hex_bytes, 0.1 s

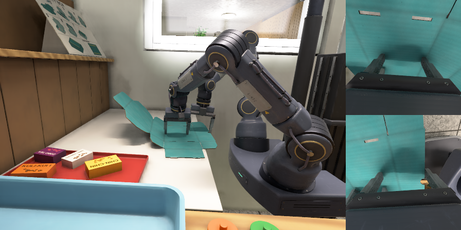R 141 306 940, -10 99 -4, 99 10 -3, 104. L 27 306 884, -1 95 32, -100 0 -3, 92. Base. Camera 323, 1 25 97, 100 -3 0

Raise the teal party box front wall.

8108087F27FA7638120EF8008008008008008002A8800800800
